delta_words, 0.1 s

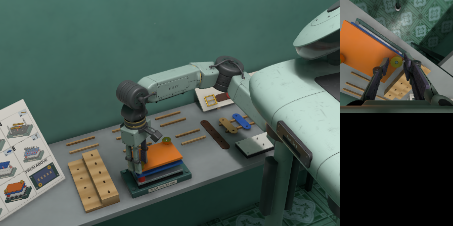R -135 872 1010, 0 100 -1, -52 -1 -85, 38. Base. Camera 1774, -3 57 82, 100 5 0

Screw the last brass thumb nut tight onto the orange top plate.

R right 0 tipaway 1 ccw 28 B500500500
